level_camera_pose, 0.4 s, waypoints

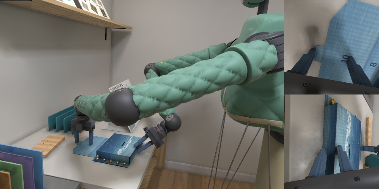R 6 482 973, -78 61 -16, -59 -80 -11, 25. L -279 504 1054, 2 100 -1, 97 -2 -26, 70. Base. Camera 517, 1 22 98, 100 -5 0
R501621493422561484441420489025 L430626513502600499597498474070 B500500500

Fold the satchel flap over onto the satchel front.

R501622493423562485439421488024 L431626513500600500597500474070
